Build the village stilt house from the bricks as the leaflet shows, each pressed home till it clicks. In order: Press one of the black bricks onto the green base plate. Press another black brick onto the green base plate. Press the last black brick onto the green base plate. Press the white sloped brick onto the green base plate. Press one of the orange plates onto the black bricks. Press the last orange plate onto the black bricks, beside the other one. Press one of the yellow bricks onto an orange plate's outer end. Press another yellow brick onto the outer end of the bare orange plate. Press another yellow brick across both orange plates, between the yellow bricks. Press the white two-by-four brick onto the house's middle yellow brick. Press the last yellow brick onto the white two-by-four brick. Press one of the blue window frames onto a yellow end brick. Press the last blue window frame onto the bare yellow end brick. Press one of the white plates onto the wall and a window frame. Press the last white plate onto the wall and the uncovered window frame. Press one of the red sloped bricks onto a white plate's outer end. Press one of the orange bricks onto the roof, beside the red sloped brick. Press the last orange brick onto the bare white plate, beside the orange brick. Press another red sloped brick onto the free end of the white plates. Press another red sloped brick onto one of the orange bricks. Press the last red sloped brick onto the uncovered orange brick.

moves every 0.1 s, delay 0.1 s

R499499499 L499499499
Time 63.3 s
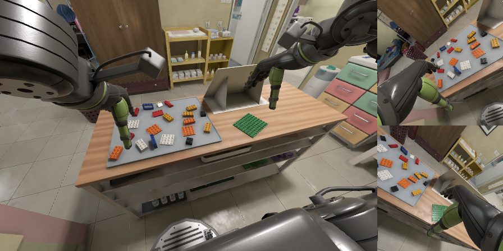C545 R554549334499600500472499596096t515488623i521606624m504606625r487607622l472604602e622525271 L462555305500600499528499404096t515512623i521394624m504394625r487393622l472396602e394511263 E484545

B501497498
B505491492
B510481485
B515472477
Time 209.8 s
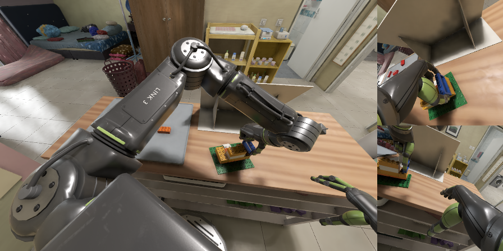C547 R602607274476591535524471593096t515488623i521606624m504606625r487607622l472604602e602593163 L560603321500600500519500402039t515491624i515419625m506455562r490457556l478458551e500528326 E533547

hold
L497499500
hold
hold
hold
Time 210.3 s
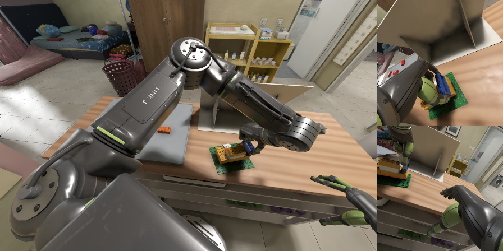C547 R602607274476591535524471593096t515488623i521606624m504606625r487607622l472604602e602593163 L560603321500600500519500402039t515491624i515419625m506455562r490457556l478458551e500528326 E533547

L499499502
L499500503
L499501502
L499502500
L499503500
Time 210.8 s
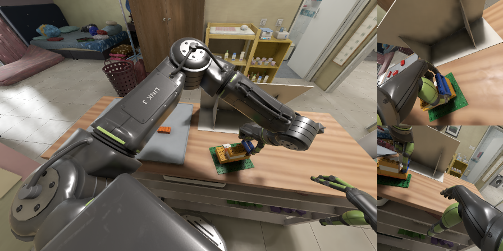C547 R602607274476591535524471593096t515488623i521606624m504606625r487607622l472604602e602593163 L560604322500600500519500402039t515491624i515419625m506455562r490457556l478458551e500529326 E533547

L499504500
hold
L498501499
hold
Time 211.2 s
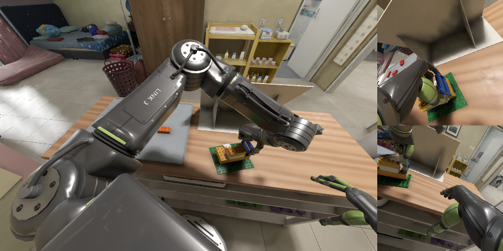C547 R602607274476591535524471593096t515488623i521606624m504606625r487607622l472604602e602593163 L560605322500600500519500402039t514491624i515419625m506455562r490457556l478458551e500529327 E533547

hold
L499498500
L499495500
L499495500
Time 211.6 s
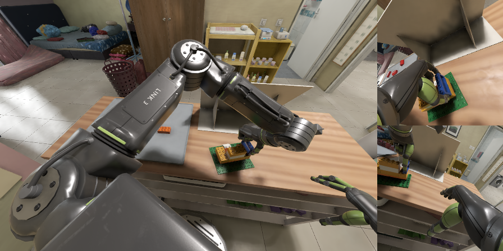C547 R602607274476591535524471593096t515488623i521606624m504606625r487607622l472604602e602593163 L560605322500600500519500402039t514491624i515419625m506455562r490457556l478458551e500529326 E533547

L498497500
hold
hold
L499499499
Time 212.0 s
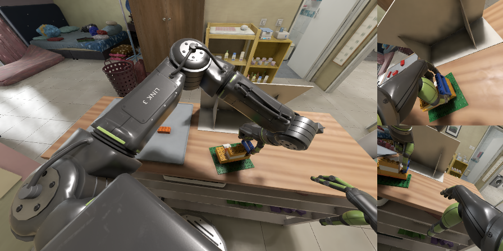C547 R602607274476591535524471593096t515488623i521606624m504606625r487607622l472604602e602593163 L560604322500600500519500402039t514491624i515419625m506455562r490457556l478458551e499529326 E533547

L499500499
L499503499
L499504499
Lt501468494
hold
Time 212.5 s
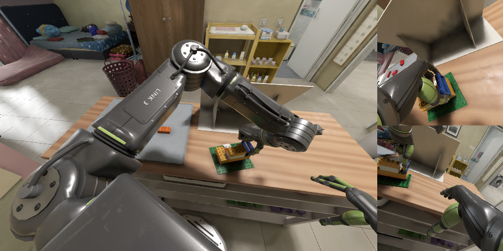C547 R602607274476591535524471593096t515488623i521606624m504606625r487607622l472604602e602593163 L560605322500600500519500402039t514491624i515419625m506455562r490457556l478458551e500529326 E533547

hold
L499500500
hold
L499501500
hold
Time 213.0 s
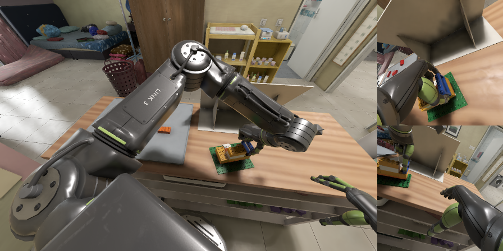C547 R602607274476591535524471593096t515488623i521606624m504606625r487607622l472604602e602593163 L560605322500600500519500402039t514491624i514418625m506455562r490457556l478458551e500530326 E533547

hold
L499504499
L499508499
L499509499499500501500t502470495
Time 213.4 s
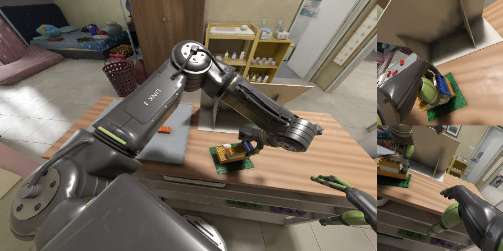C547 R602607274476591535524471593096t515488623i521606624m504606625r487607622l472604602e602593163 L560606322500600500520500402038t514490624i514418625m506455562r490457556l478458551e500530327 E533547

L498510499
L498509499
hold
hold
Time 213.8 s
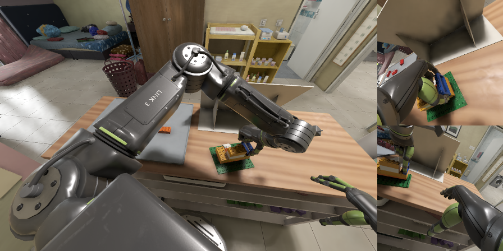C546 R602607274476591535524471593096t515488623i521606624m504606625r487607622l472604602e602593163 L560607322499600500520500402038t514490624i514418625m506455562r490457556l478458551e501531327 E533547

L499504500500500500500t502484499i502516499
L499501500t500501500i500501500
L499500500t500502500i500498500
L499499500t500504500i500496500
L499493500t500508500i500491500m500501503r500501502l500501501
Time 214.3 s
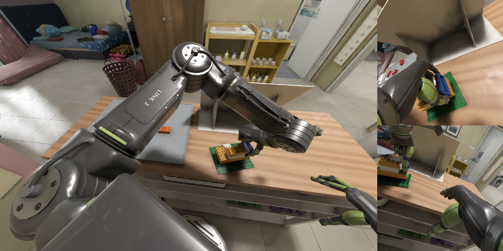C547 R602607274476591535524471593096t515488623i521606624m504606625r487607622l472604602e602593163 L560606322499600500520500402043t514493624i514415625m506455562r490457556l478458551e500530326 E533547

L498485500t501507500m500501507r500504504l501503503
L496476501t501504500i501495500m500502507r500501505l501502505e494484498
L491471503t501500500i501499500m500501507r500501503
L474475511m500500505r500499505l500500502
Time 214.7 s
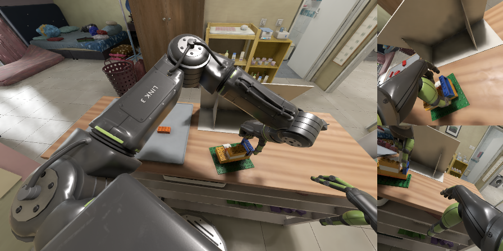C547 R601607274476591535524471593096t515488623i521606624m504606625r487607622l472604602e602593163 L559597323499600500520500402052t515499624i515408625m506457570r490459561l479461555e497524326 E533547

L456483520500501500500m500499504l500500502
L444489526500502500500e444488520
L439493527500502500500r500500502l501500502e438491517
L438496525e435496514
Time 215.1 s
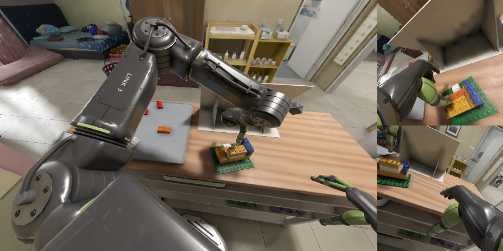C547 R602606274476591535524471593096t515488623i521606624m504606625r487607622l472604602e602593163 L537592333500600500517500402051t515499624i515408625m506456574r490459564l478461557e474520334 E533547

L437497523500501500500r500501501l500500502e432501509
L438498521500502500500r500501501e428505503
L437500520l500500501e425510497
L435500518500501501500e424516490
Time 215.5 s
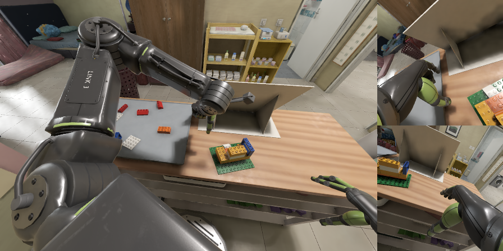C547 R602607274476591535524471593096t515488623i521606624m504606625r487607622l472604602e602593163 L510592342500600500515500401051t515499624i515408625m506456574r490460566l478461559e442522336 E533547

L435500516501502501500e423522482
L434502513e421529473
L434503511500501500500e423540463
L435503508500502500500
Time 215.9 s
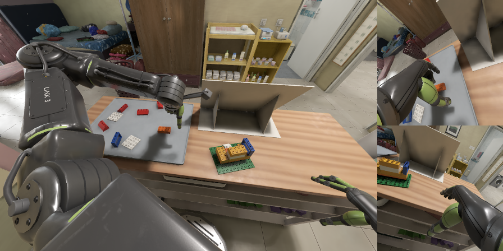C547 R602606274476591535524471593096t515488623i521606624m504606625r487607622l472604602e603593163 L482592348500600500512500401051t515499624i515408625m506456574r490460566l478461559e408535324 E533547

L436505504
L436506501500502501500
L435506498e463564429
L434508494500502501500
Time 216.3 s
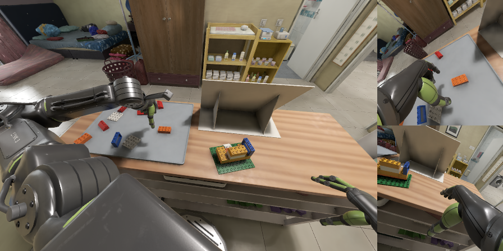C547 R602606274476591535524471593096t515488623i521606624m504606625r487607622l472604602e603593163 L454595349501600500509500400051t515499624i515408625m506456574r490460566l478461559e386563297 E533547

L434510490500502501500
L438512486500502501500e497540425
L443513483500502501500e504531431
L453514484e508521444
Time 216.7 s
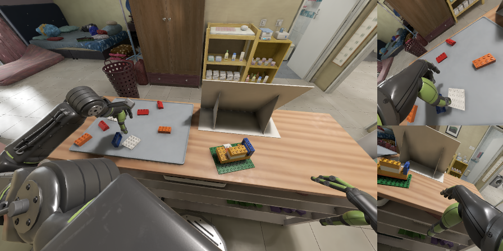C547 R602606274476591535524471593096t515488623i521606624m504606625r487607622l472604602e603593163 L427600343501600500506500400051t515499624i515408625m506456574r490460566l478461559e384581264 E533547

L463515486500501501500e509514456
L476515490
L486513494e503498478
L494508498
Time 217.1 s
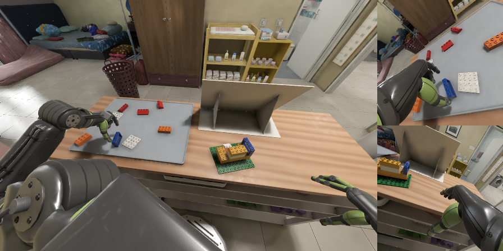C546 R602606274476591535524471593096t515488623i521606624m504606625r487607622l472604602e603593163 L415606339500600501505501400051t515499624i515408625m506456574r490460566l478461559e387585249 E533547

hold
hold
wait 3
L503499501
hold
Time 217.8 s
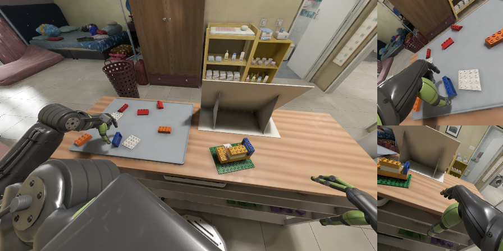C547 R602606274476591535524471593096t515488623i521606624m504606625r487607622l472604602e603593163 L415606338500600501505501400051t515499624i515408625m506456574r490460566l478461559e387584249 E533547

hold
L501499501
hold
hold
L501504500499501500500
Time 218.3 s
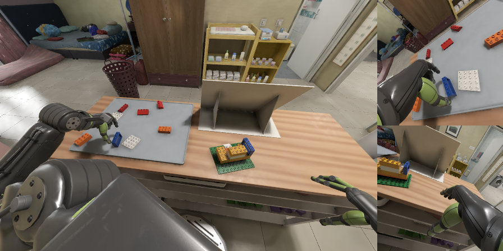C547 R602606274476591535524471593096t515488623i521606624m504606625r487607622l472604602e603593163 L415606338500600501505501400051t515499624i515408625m506456574r490460566l478461559e387584249 E533547

L501510499e499495493
L500517499500501500500e499491490
L500521500e498488491
L501517501e497488494
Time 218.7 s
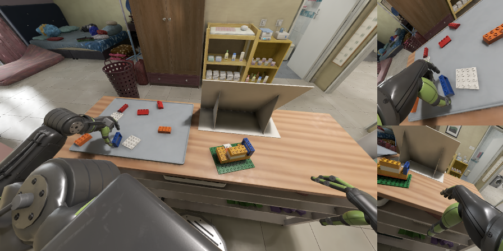C547 R602606274476591535524471593096t515488623i521606624m504606625r487607622l472604602e603593163 L415613338500600500504500400051t515499624i515408625m506456574r490460566l478461559e386581246 E533547

L501510501e497490497
L501505501e498494498
Le499498499
hold
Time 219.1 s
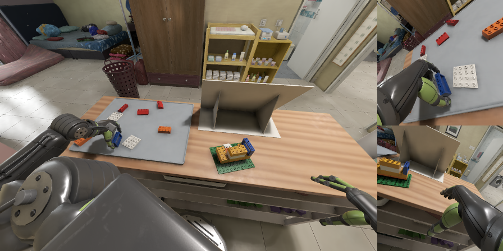C547 R602606274476591535524471593096t515488623i521606624m504606625r487607622l472604602e603593163 L415616338500600500504500400051t515499624i515408625m506456574r490460566l478461559e385578245 E533547

hold
L500500500t500496500i500503500
L500501500t500488500i500512500e498492499
Lt500488500i500512500e497489500
L501500501t500498500i500501500e496488500
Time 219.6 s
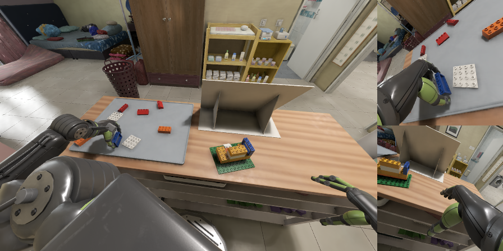C547 R602606274476591535524471593096t515488623i521606624m504606625r487607622l472604602e603593163 L415616338500600500503500400040t515491624i515416625m506456574r490460566l478461559e384575245 E533547

Lt501492500i501507500m500500499r500500499e497490501
L500498501t502480498i502520498m500500497r500500497l501500498e497490501
L500495501t502468494i503532494e497489501
L502491501m500500497r500500497l501499497e497488503
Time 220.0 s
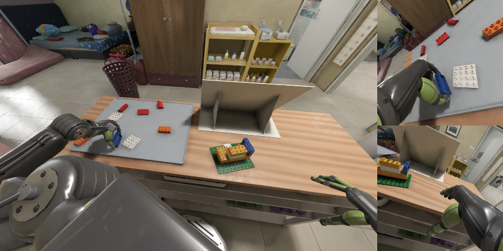C547 R602606274476591535524471593096t515488623i521606624m504606625r487607622l472604602e603593163 L415616338500600500504500400037t515489624i516417625m506456572r490460564l479461558e383571245 E533547

L509487505t502467493i503533493m500500497r500500497
L517484511500499500500m500500497r500500497l501500498
L530485520m500500497r500500497l500500498
L542488526500499500500e495496558
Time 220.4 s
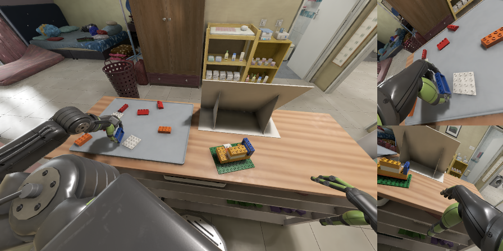C546 R602607274476591535524471593096t515488623i521606624m504606625r487607622l472604602e603593163 L422610343500600500504500400037t515488624i516416626m506456568r490460560l479460555e380568256 E533547

L553490528500498500500t503468493m500500497r500499497l500500498e499494571
L559490527500498500500e508486581
L562490523500498500500m500500497r500499498l500499498
L564490518500498500500
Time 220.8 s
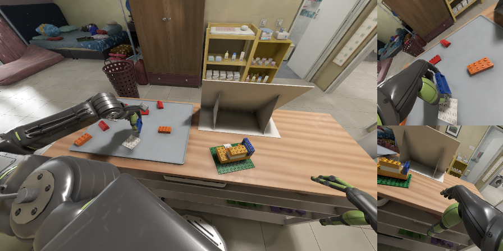C547 R602606274476591535524471593096t515488623i521606624m504606625r487607622l472604602e603593163 L447606354500600500507500400037t515488624i516416626m506456565r490459558l479460553e383561289 E533547

L566491511500498500500
L567492505500498500500m500499499r499499499l500499499
L567492497500498500500
L567492489500497499500e562466555
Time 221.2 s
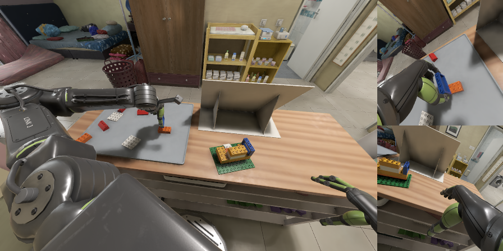C547 R602606274476591534524471593096t515488623i521606624m504606625r487607622l472604602e603593163 L475603356499600500511500401037t515488624i516416626m506455563r490458557l478459551e402546320 E533547

L565493481
L562493475500498499500
L560495468500498499500e575478529
L556496463500498500500e578479520
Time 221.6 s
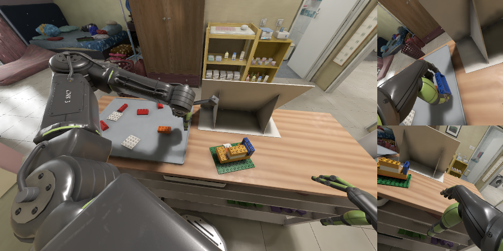C547 R602606274476591534524471593096t515488623i521606624m504606625r487607622l472604602e603593163 L502600346500600500514500401037t515488624i516416626m506455563r490458556l478458551e432535337 E533547

L553497458500498500500e577485512
L549498455499498500500e575492504
L543498456e570494496
L536500459500499499500e562487489
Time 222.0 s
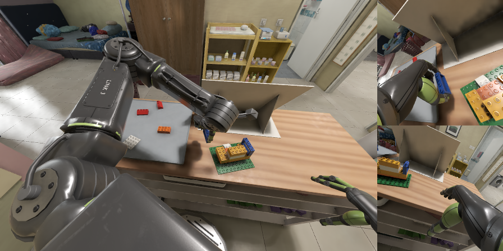C547 R602607274476591534524471593096t515488623i521606624m504606625r487607622l472604602e602593163 L523599328499600500517500402037t515488624i516416626m506455563r490458556l478458551e465530339 E533547

L528503465e550489487
L520504473499499499500t503469493i502532493r500499499e536496489
L510507485e521504494
L502508495e508506499
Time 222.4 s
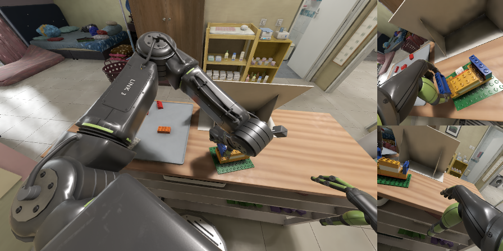C547 R602607274476591535524471593096t515488623i521606624m504606625r487607622l472604602e602593163 L533602316500600500519500402037t516489624i515417625m506455563r490457556l478458551e481528335 E533547

L499505500
L499501500t502470494i503531494
hold
Lt501471495i503530495
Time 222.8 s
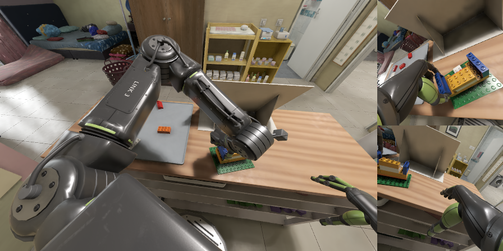C547 R602607274476591535524471593096t515488623i521606624m504606625r487607622l472604602e602593163 L533603316500600500519500402038t516489624i514417625m506455563r490457556l478458551e482529335 E533547

Lt501472495
Li503529495
L497499500i504529495
hold
L497499500
Lt501470494i503531494
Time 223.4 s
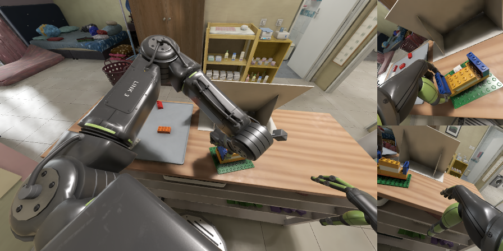C547 R602607274476591535524471593096t515488623i521606624m504606625r487607622l472604602e602593163 L533603316500600500519499402038t516489624i516417625m506455563r490457556l478458551e481529335 E533547

hold
hold
L499502500500500501500
L499504501
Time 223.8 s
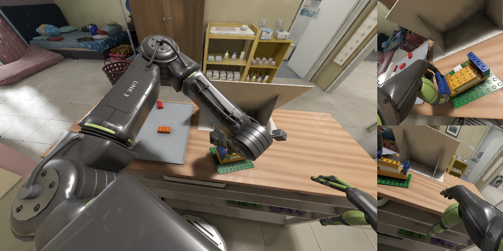C547 R602607274476591535524471593096t515488623i521606624m504606625r487607622l472604602e602593163 L532603316500600500519500402038t515489624i516416626m506455563r490457556l478458551e482529335 E533547

L499505501
L499505500
hold
hold
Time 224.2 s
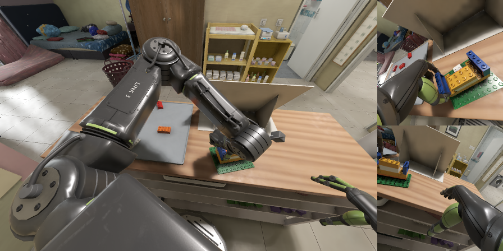C547 R602607274476591535524471593096t515488623i521606624m504606625r487607622l472604602e602593163 L532605316500600500519500402037t514488624i516416626m506455563r490457556l478458551e482530336 E533547

L499505499500499500500
L499508499500498501500
L498509499
L498510499t504469494i503533493
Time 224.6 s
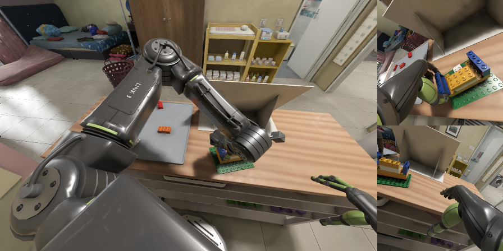C547 R602607274476591535524471593096t515488623i521606624m504606625r487607622l472604602e602593163 L533606316499600500521500402037t514488624i516416625m506455563r490457556l478458551e483531336 E533547

hold
Lt503468493
hold
hold
L499503499
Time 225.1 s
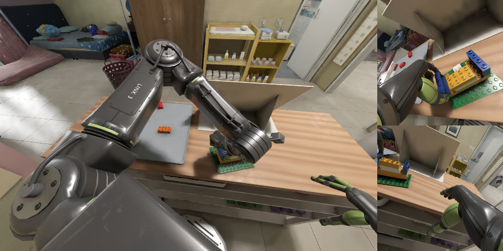C546 R602607274476591535524471593096t515488623i521606624m504606625r487607622l472604602e602593163 L533606316499600501521501402037t515488624i516416625m506455563r490457556l478458551e483531336 E533547

L499499499499500500500
L499499500
hold
Lt503469494i502531494
Lt503470494
Lt501474496i501526496
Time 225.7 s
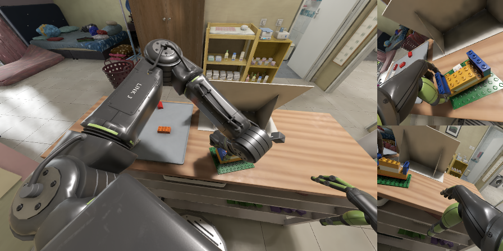C547 R602607274476591535524471593096t515488623i521606624m504606625r487607622l472604602e602593163 L533606316499600500521500402038t514489624i515416625m506455563r490457556l478458551e483531336 E533547

Lt502478498i501522498
Lt501492502i500507502m500501503r500500501
Lt501507502i500492502m500501507r500501504l500500501
Lt500521499i500480498m500502508r500502507l501502505
Lt501521498m500501507r500502508l501502507
Lt500515497i500487497m500500505
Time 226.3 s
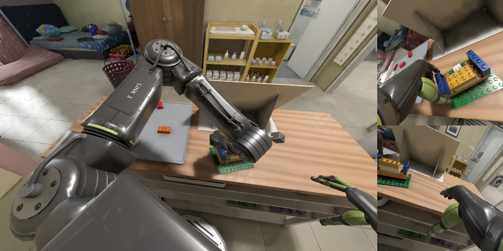C547 R602607274476591535524471593096t515488623i521606624m504606625r487607622l472604602e602593163 L532606316499600500521500402063t515506625i515399625m506457571r490459563l479460556e483531336 E533547

Lm500499503r500501503l500501504
Lr500500502l500500502
Lt500499501i500502501r500500501l500500501
L499494500t500489501i500512501
L499488500t500488501
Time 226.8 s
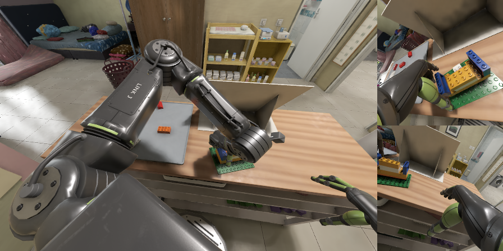C547 R602607274476591535524471593096t515488623i521606624m504606625r487607622l472604602e602593163 L532606316499600500521500402069t515511623i515397625m506457574r490460566l479461560e483530336 E533547

L498479500t500493502i500504501e496479495
L496472501t500490502i500507501m500500498r500500499l500500499e492469492
L486475513500497500500t500500499i500502500m499500500r500499500l501500500e478476498
L471484529500493500500t500498498i500500499m500500501r500500501e461490506
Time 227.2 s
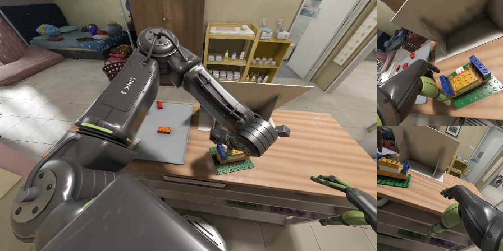C547 R602607274476591535524471593096t515488623i521606624m504606625r487607622l472604602e602593163 L531597317499600500521500402049t515497627i515410627m506456573r490460566l478461559e477521334 E533547

L460492540500490500500t500504498i500498499m500500501r500500501e449499510
L455496544500488500500t500499500i500502500e444503508
L452497543500488500500t500487500i500515500m500500497r500500498l500500498e443506504
L451498541501488500500t500496500i500502500m500500499r500500499l499500500e443509501
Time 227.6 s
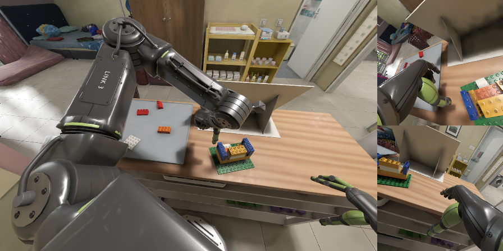C547 R602606274476591535524471593096t515488623i521606624m504606625r487607622l472604602e602593163 L515593334500600499536499407050t515498625i515410626m506456574r490460566l479461560e453521337 E533547

L450499539501488500500t500502500i500496500m500500501e444511497
L449500538501488500500r500500501l500500501e446513493
L447500536501488500500m500500501e448514489
L446501534500487500500e451517486
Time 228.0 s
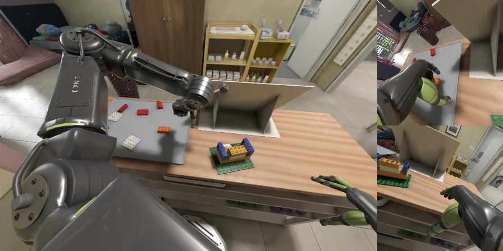C547 R602607274476591535524471593096t515488623i521606624m504606625r487607622l472604602e602593163 L493594351500600500552500415048t515497625i515410626m506456575r490460566l478461559e429527334 E533547

L445502531500487500500e454521484
L444502529501488501500
L443502528501488501500
L442504526500487500500
